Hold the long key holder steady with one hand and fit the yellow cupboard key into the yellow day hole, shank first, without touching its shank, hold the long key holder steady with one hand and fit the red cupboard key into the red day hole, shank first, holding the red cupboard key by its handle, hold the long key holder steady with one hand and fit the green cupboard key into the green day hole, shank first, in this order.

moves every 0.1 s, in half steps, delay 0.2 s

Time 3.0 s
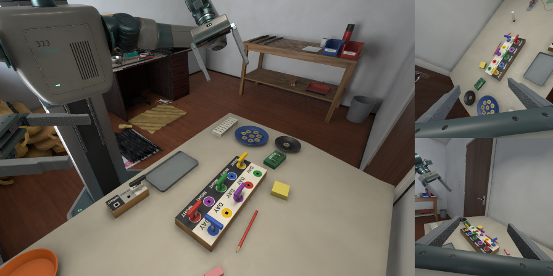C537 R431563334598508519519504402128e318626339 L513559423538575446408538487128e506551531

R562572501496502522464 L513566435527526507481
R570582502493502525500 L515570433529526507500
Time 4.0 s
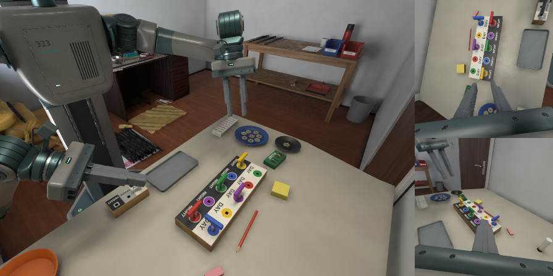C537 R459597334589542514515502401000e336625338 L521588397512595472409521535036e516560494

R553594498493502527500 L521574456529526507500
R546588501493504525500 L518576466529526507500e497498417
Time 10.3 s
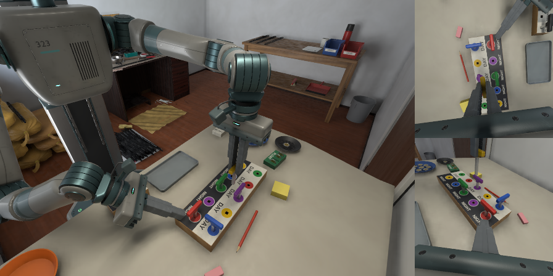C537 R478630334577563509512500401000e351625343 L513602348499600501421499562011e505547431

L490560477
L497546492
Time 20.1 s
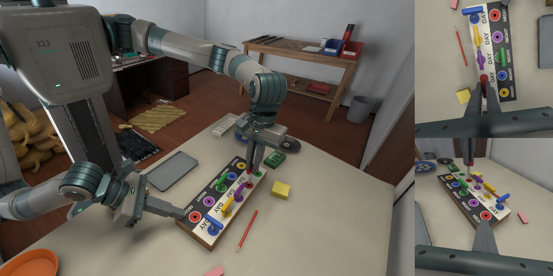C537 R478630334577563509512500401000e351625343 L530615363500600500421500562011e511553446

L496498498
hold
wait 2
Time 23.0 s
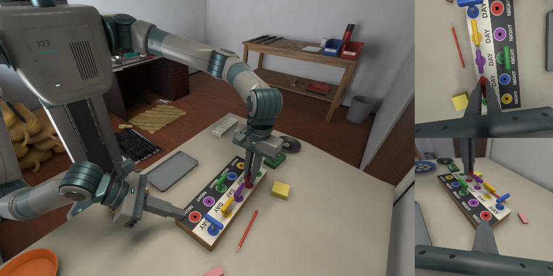C537 R478630334577563509512500401000e351625343 L529624363500600500421500561011e510558446

hold
hold
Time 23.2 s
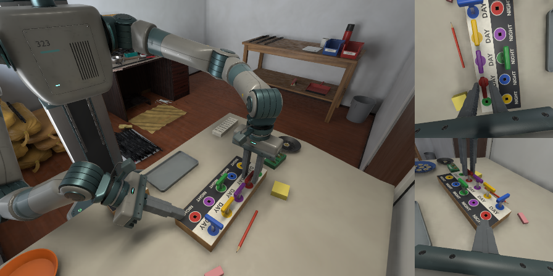C537 R478630334577563509512500401000e351625343 L529625363500600500421500561034e510558446

L498488502
R496510502 L498472502
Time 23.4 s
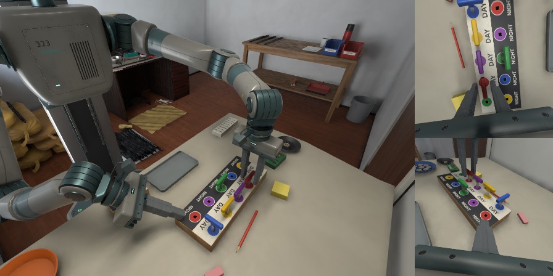C537 R478630334577563509512500401000e351625343 L529625363500600500421500561034e510558446

L490454499
L476438497e502480498
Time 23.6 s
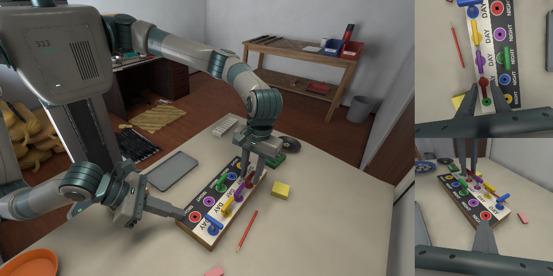C537 R478630334577563509512500401000e351625343 L529624363500600500421500561034e510558446

L449440492e500486498
L421456489e497500494
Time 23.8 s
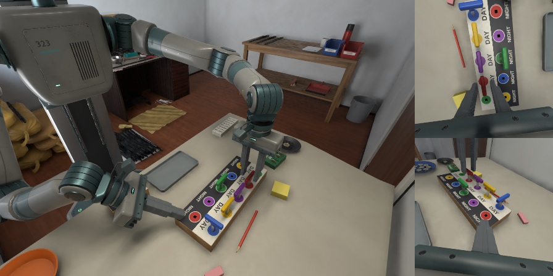C537 R478630334577563509512500401000e351625343 L529620363500600500421500561034e511557446

L403480487500500500500e495508491
L403498489
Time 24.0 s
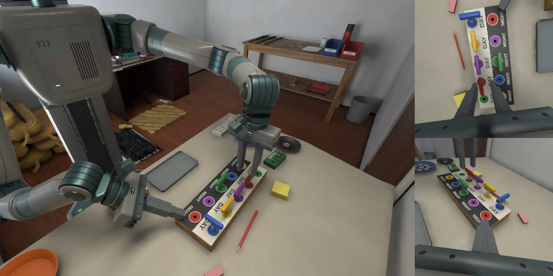C537 R478630334577563509512500401000e351625343 L524615362500600500421500561034e511555446

R498512502 L420510491
L444518494
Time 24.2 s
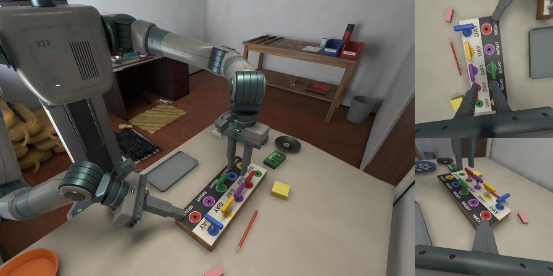C537 R478630334577563509512500401000e351625343 L516614361500600500421500561034e511555446

L468518496
hold
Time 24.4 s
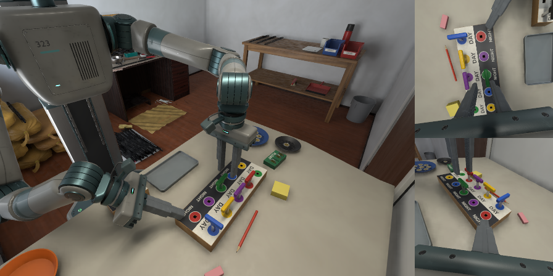C537 R478630334577563509512500401000e351625343 L509615361501600500421501561034e510557445

L494506499
hold
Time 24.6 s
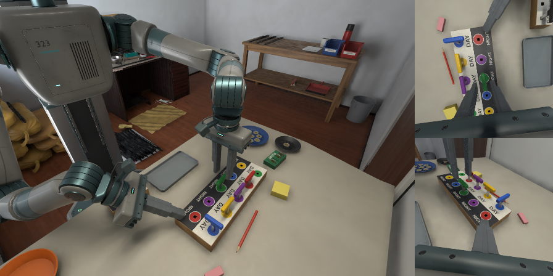C537 R478630334577563509512500401000e351625343 L507616360500600500421500561034e510558445

hold
hold
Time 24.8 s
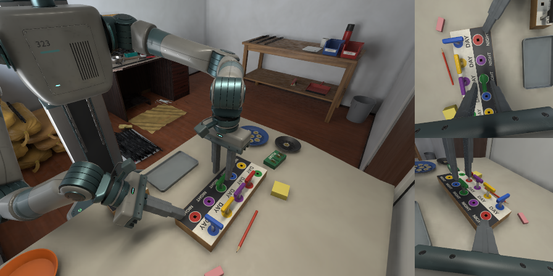C537 R478630334577563509512500401000e351625343 L507617360500600500421500561034e510558445

hold
hold
hold
L500498502
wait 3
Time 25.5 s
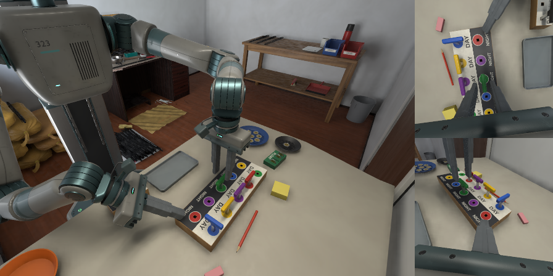C537 R478630334577563509512500401000e351625343 L507617360500600500421500561034e510558445

L500506500
L500516500500502500500
L498528500
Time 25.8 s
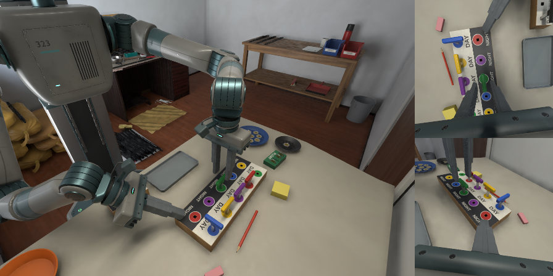C537 R478630334577563509512500401000e351625343 L507617360500600500421500561034e510558445

L498534500
L498532500
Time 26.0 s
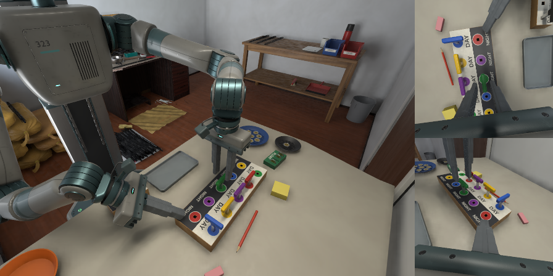C537 R478630334577563509512500401000e351625343 L507618360500600500421500561034e510559445

L500526500
L500516500
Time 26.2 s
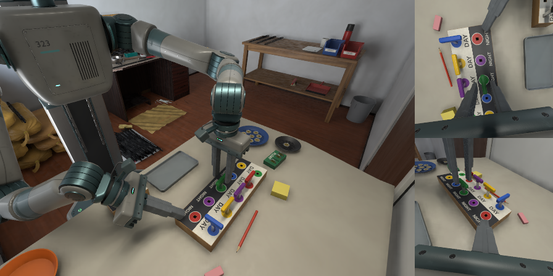C537 R478630334577563509512500401000e351625343 L507621360500600500421500562034e509560445

hold
hold
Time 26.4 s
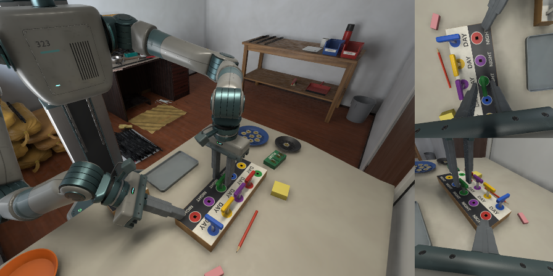C537 R478630334577563509512500401000e351625343 L507623360500600500422500562034e509562445

L498500500500500498466
hold
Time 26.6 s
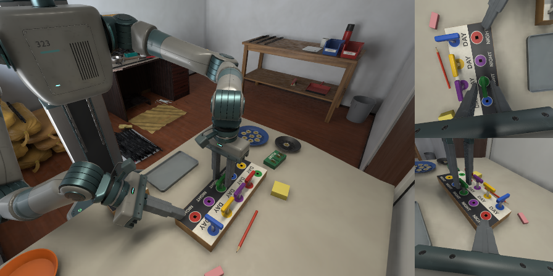C537 R478630334577563509512500401000e351625343 L507624360500600500422500562034e509562445

hold
hold
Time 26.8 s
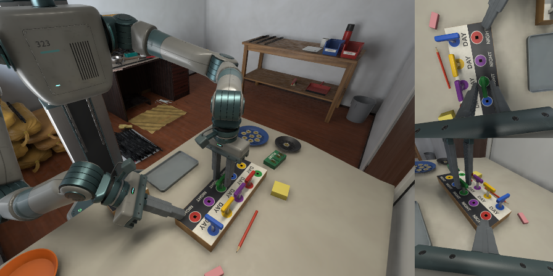C537 R478630334577563509512500401000e351625343 L507625360500600500421500562031e509562445

L498496500
L498488502
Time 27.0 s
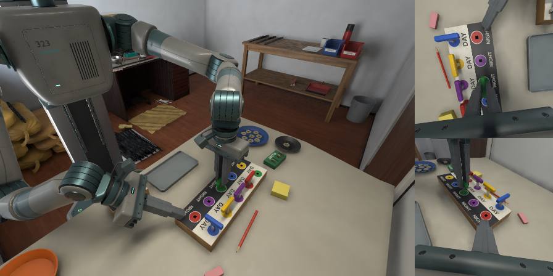C537 R478630334577563509512500401000e351625343 L507625360501600500422500562011e509562445

L498474502
L500458500
L500442500
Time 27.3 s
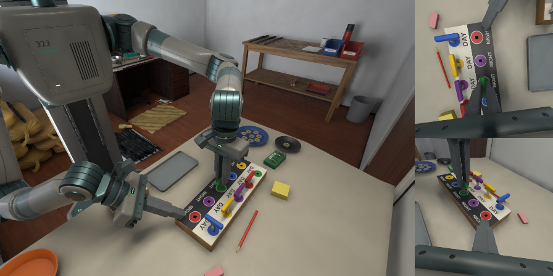C537 R478630334577563509512500401000e351625343 L507624360501600500422500562011e509562445

L504426502
L511414507
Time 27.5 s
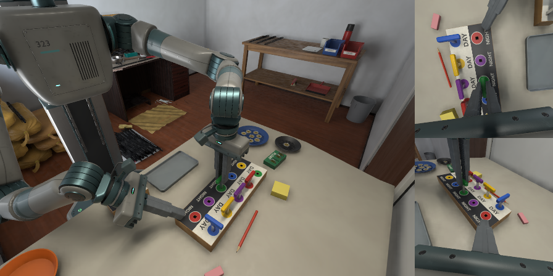C537 R478630334577563509512500401000e351625343 L507621360501600500421500562011e509561445

L538414520
L567420534
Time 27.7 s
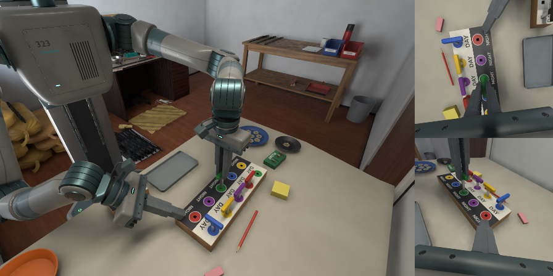C537 R478630334577563509512500401000e351625343 L507616360501600500421500562011e510558445

L593444547
L610472556
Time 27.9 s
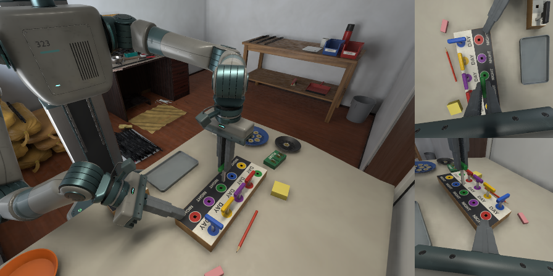C537 R478630334577563509512500401000e351625343 L509608361501600500422501562011e511554446

L616500559
L612522557
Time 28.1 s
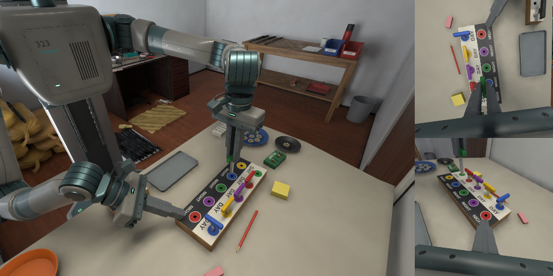C537 R478630334577563509512500401000e351625343 L516602365500600500422500562011e513550449

L587548546
L561566533
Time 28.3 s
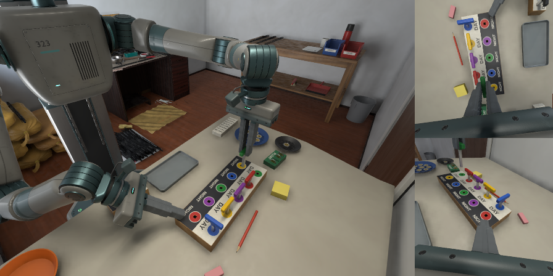C537 R478630334577563509512500401000e351625343 L527602370500600500422500562011e514549453

L532566518
R496510500 L515550508
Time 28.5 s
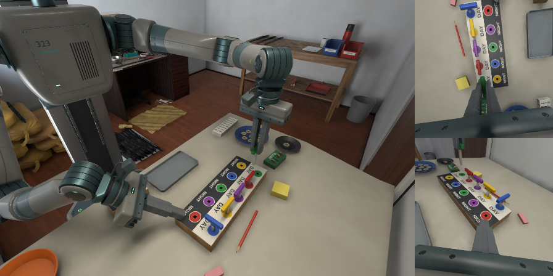C537 R478630334577563509512500401000e351625343 L535605374500600500421500562011e515549456

L504530502
hold
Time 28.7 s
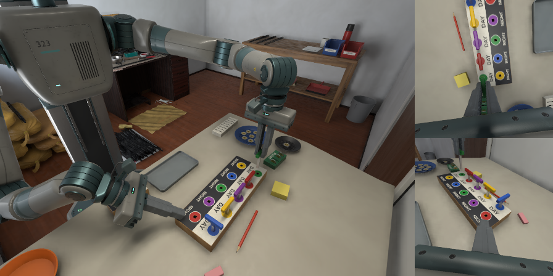C537 R478630334577563509512500401000e351625343 L539611376500600500422500562011e515552457

hold
hold
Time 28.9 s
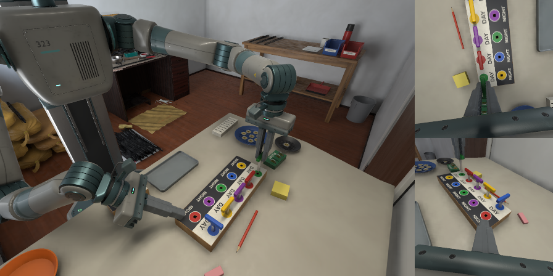C537 R478630334577563509512500401000e351625343 L540615376500600500422500562011e515554458

hold
hold
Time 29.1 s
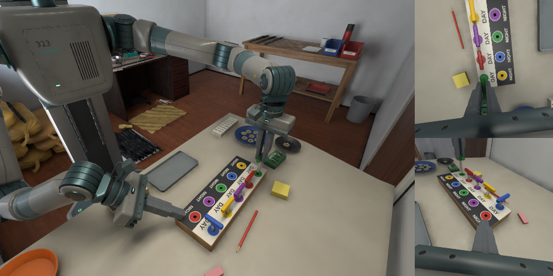C537 R478630334577563509512500401000e351625343 L540615376501600500421500562011e515554458

R496512502
L496496498
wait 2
L498498500
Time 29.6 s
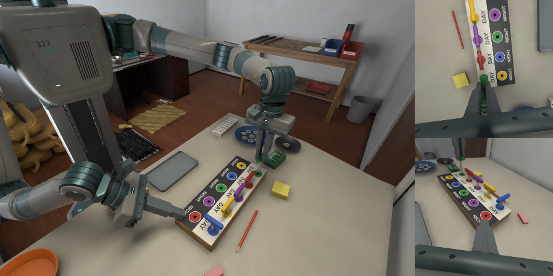C537 R478630334577563509512500401000e351625343 L540615376501600500422500562011e515554458

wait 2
L498500500
L498504502500498502500
L498506502
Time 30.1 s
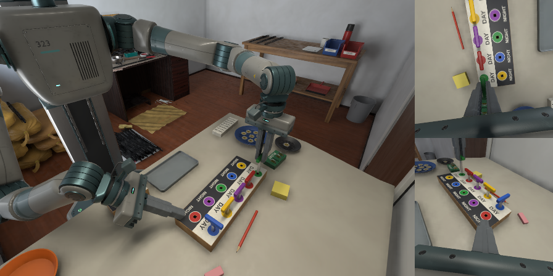C537 R478630334577563509512500401000e351625343 L540615376501600500422500562011e515554457

L498508502
L498508500
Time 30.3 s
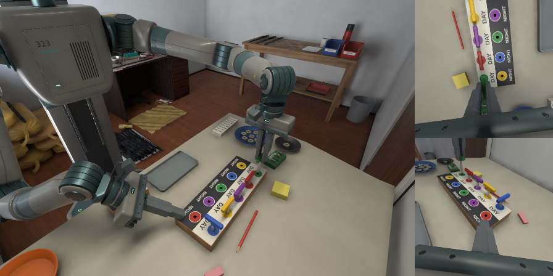C537 R478630334577563509512500401000e351625343 L540616376500600500421500562011e515554457

L498508500
L498510500
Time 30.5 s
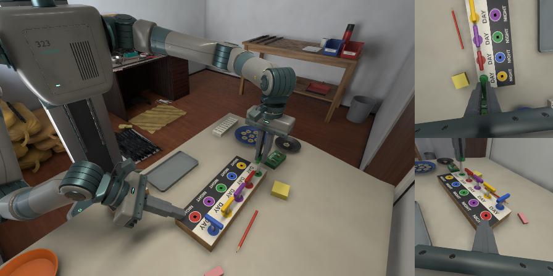C537 R478630334577563509512500401000e351625343 L540616376500600500421500561011e515554458

L498510500
L498512500
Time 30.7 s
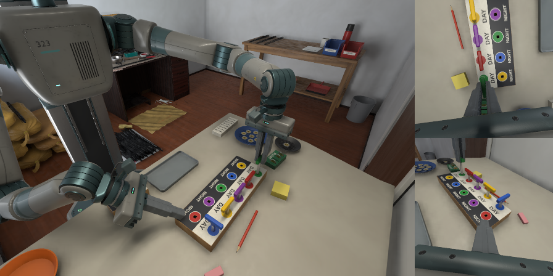C537 R478630334577563509512500401000e351625343 L540617376500600500421500561011e515555458

L498512500
L498512500
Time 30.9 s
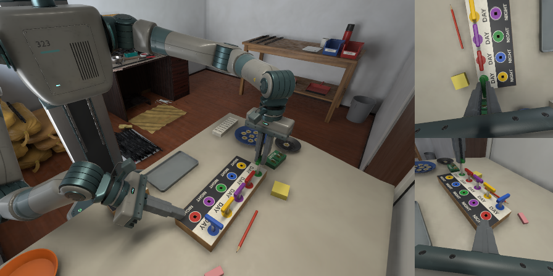C537 R478630334577563509512500401000e351625343 L540618376500600500421500561011e514555458

L498512500
L498512500
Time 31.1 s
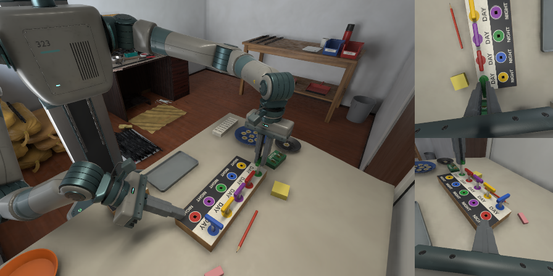C537 R478630334577563509512500401000e351625343 L540620376500600500421500561011e514556458

L498512500
L498514500
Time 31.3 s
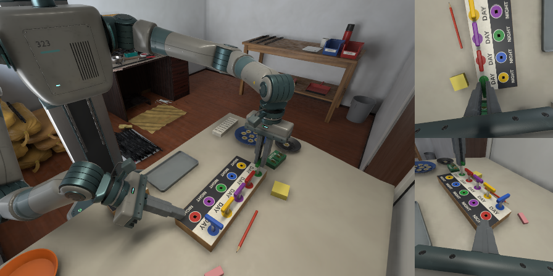C537 R478630334577563509512500401000e351625343 L540621376500600500421500561011e514556458

L498514500498500500500
L498514502
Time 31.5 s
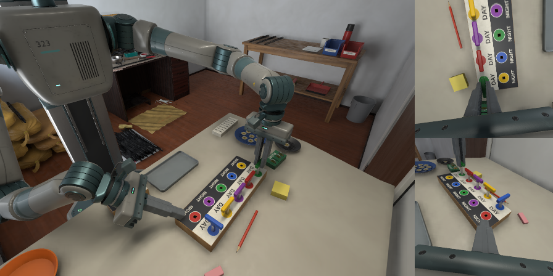C537 R478630334577563509512500401000e351625343 L540622376500600500421500561011e514557457

L498512500
L498508500
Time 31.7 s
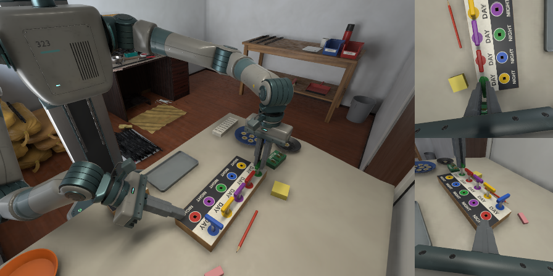C537 R478630334577563509512500401000e351625343 L540623376500600500421500561011e514558457

L498504500
hold
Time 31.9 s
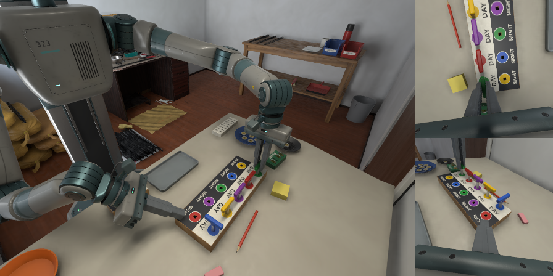C537 R478630334577563509512500401000e351625343 L540625376500600499421500561011e514558458

hold
L498502500500500500523
hold
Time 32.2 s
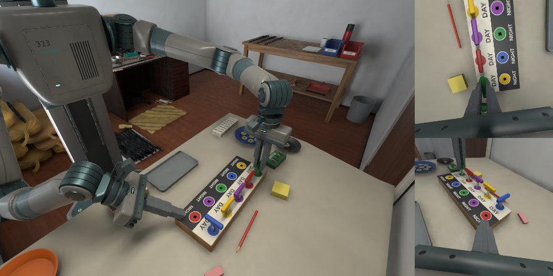C537 R478630334577563509512500401000e351625343 L540625376500600499421500561011e514558458

hold
hold
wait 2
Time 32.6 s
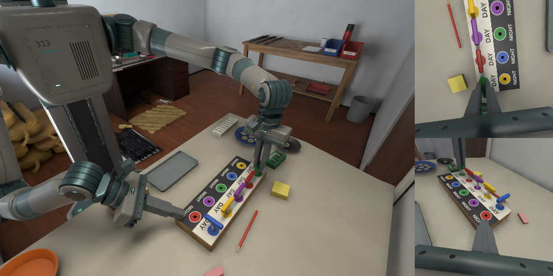C537 R478630334577563509512500401000e351625343 L540625376500600499421500561012e514558458

hold
hold
